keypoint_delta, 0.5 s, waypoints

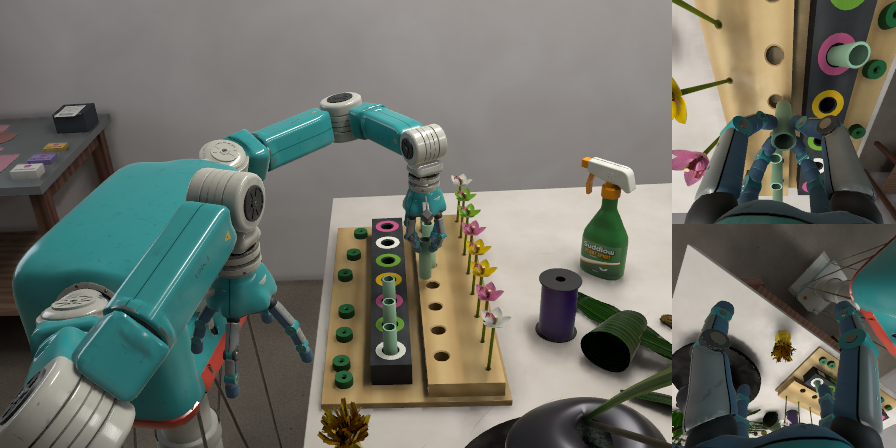R -150 559 715, 0 100 0, 20 0 98, 126, tips 0 -73 123, 72 0 123, 0 72 123, -72 0 123. L 126 726 1238, 0 100 -1, -74 -1 -67, 23, tips 0 19 123, 19 0 123, 0 -18 123, -18 0 123. Base. Camera 869, -4 47 88, 100 7 0

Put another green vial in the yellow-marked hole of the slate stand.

R500500500 L425494504514500513487500488t500487494i483500492m500517491r518500492 B500500500
